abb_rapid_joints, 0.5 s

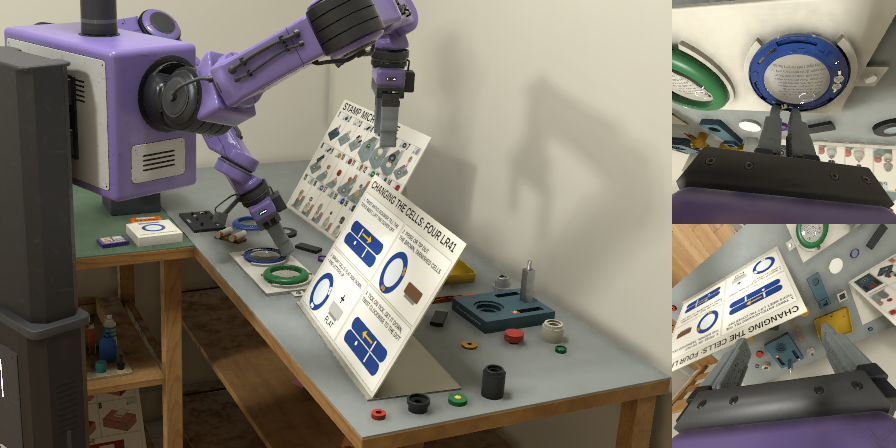R joints 165 58 24 115 90 99 -134, 431 -322 337, 0 0 -100, 68 73 0, 94. L joints 98 9 46 103 34 43 -102, 464 -38 35, 40 -30 -86, 59 80 0, 13. Torso joints 789. Base. Camera -912 -1469 742, 69 65 -31, 69 -72 4
T_ROB_R: MoveAbsJ [164.6,58.3,24.0,114.7,89.9,99.1,-134.0], vmax, fine, tool0;
T_ROB_R: g_MoveTo 94.0;
T_ROB_L: MoveAbsJ [98.1,8.6,46.0,103.3,33.7,42.7,-101.9], vmax, fine, tool0;
T_ROB_L: g_MoveTo 12.9;
Set_torso [789.5];
Set_base [0.0,0.0,0.0];

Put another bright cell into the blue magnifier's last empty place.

T_ROB_R: MoveAbsJ [164.7,58.3,24.0,114.8,89.8,99.1,-134.0], vmax, fine, tool0;
T_ROB_L: MoveAbsJ [100.9,9.5,46.3,105.3,36.1,42.5,-103.0], vmax, fine, tool0;
